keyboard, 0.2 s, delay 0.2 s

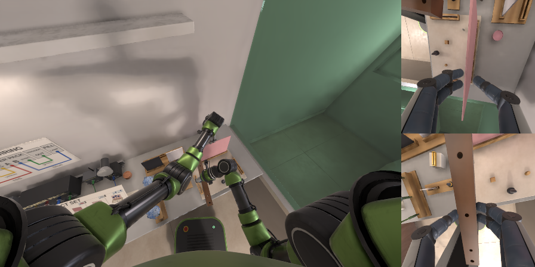R 21 810 257, -17 98 10, 95 14 26, 27, tips 0 -24 145, 12 21 146, -12 21 146. L 64 754 513, 7 99 -12, -40 14 91, 17, tips 0 18 145, 12 -17 146, -12 -16 146. Base. Camera 1831, 0 80 60, 100 0 0

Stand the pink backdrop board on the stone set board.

R> d6 f14 w18 k1 e8 x14
